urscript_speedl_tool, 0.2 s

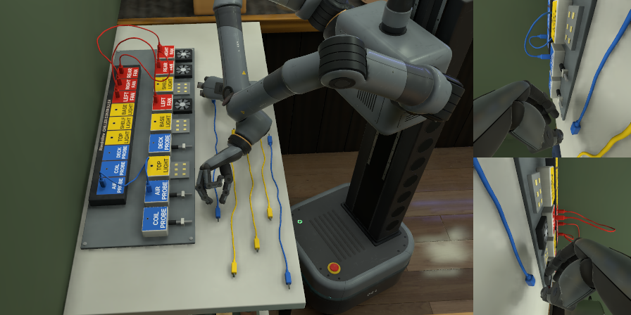R -70 993 1190, -8 60 80, -98 -18 4, 19, tips 17 29 124, 25 65 125, 6 64 124, -13 40 66. L -52 991 764, 2 61 -79, 97 18 16, 18, tips 17 -29 123, 25 -65 124, 6 -64 124, -13 -40 66. Base. Camera 1040, 0 74 67, 100 0 0

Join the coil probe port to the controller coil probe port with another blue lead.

speedl(in_tool([0.006, 0.001, 0.004, -0.05, 0.01, -0.04]), a=5) # right
rq_move(204) # right
set_thumb([0.000, 0.000, 0.000]) # right
set_index([0.000, 0.000, 0.000]) # right
set_middle([0.000, 0.000, 0.000]) # right
set_ring([0.000, 0.000, 0.000]) # right
speedl(in_tool([0.002, 0.002, 0.005, 0.00, 0.00, 0.00]), a=5) # left
rq_move(205) # left
set_thumb([0.000, 0.000, 0.000]) # left
set_index([0.000, 0.000, 0.000]) # left
set_middle([0.000, 0.000, 0.000]) # left
set_ring([0.000, 0.000, 0.000]) # left
set_base([0.000, 0.000, 0.00])
